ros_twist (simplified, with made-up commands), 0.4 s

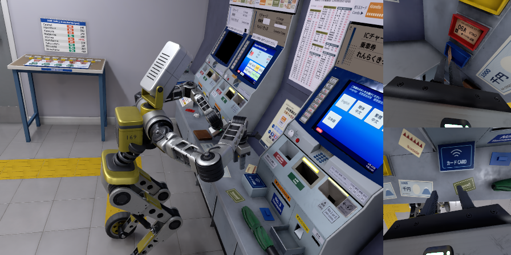R 374 -320 133, 20 0 -98, 0 -100 0, 47. L 502 38 65, 62 25 -74, -78 12 -62, 12. Base. Camera -252 -1137 778, 37 82 -44, 93 -36 11

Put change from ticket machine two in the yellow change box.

right_twist: {linear: {x: 0.000, y: 0.000, z: 0.000}, angular: {x: 0.00, y: 0.00, z: 0.00}}
right_gripper: {position: 0.047}
left_twist: {linear: {x: -0.043, y: 0.067, z: 0.141}, angular: {x: -0.11, y: 0.01, z: 0.14}}
left_gripper: {position: 0.040}
cmd_vel: {linear: {x: 0.000, y: 0.000}, angular: {z: 0.000}}
